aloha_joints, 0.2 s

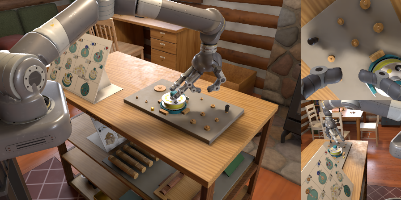R joints -44 69 -71 80 38 91 136, 699 74 110, -1 0 -100, -98 20 1, 26, tips 0 -26 157, 30 125 157, 0 23 159, -30 125 157. Torso joints 812. Base. Camera 159 -704 629, 31 80 -51, 93 -38 -2
[-0.774, 1.213, -1.234, 1.398, 0.667, 1.594, 2.365, 0.17, 0.000, -0.026, 0.157, 0.030, 0.125, 0.157, 0.000, 0.023, 0.159, -0.030, 0.125, 0.157, 0.812, 0.000, 0.000, 0.000]

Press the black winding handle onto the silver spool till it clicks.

[-0.621, 1.231, -1.145, 1.226, 0.627, 1.572, 2.142, 0.07, 0.000, -0.023, 0.156, 0.030, 0.122, 0.159, 0.000, 0.017, 0.157, -0.030, 0.121, 0.160, 0.812, 0.000, 0.000, 0.000]
